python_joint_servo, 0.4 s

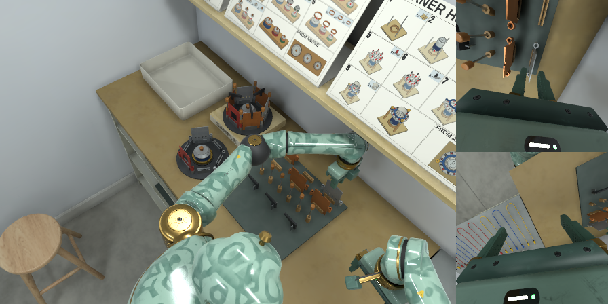R joints 133 28 -94 105 -96 116 -142, 402 -89 323, 0 0 -100, 0 100 0, 110. L joints 98 31 -87 61 125 -113 -12, 619 256 130, 0 0 -100, 98 19 0, 23. Torso joints 303. Base. Camera 21 -150 1169, 25 53 -81, 90 -45 -1
right.servo_j([2.324, 0.486, -1.643, 1.825, -1.669, 2.016, -2.471])
right.gripper.move(0.110)
left.servo_j([1.705, 0.539, -1.517, 1.069, 2.182, -1.964, -0.212])
left.gripper.move(0.023)
torso.move(0.303)
base.move(0.000, 0.000, 0.000)

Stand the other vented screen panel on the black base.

right.servo_j([2.324, 0.485, -1.643, 1.824, -1.669, 2.016, -2.471])
left.servo_j([1.679, 0.540, -1.512, 1.068, 2.152, -1.934, -0.231])
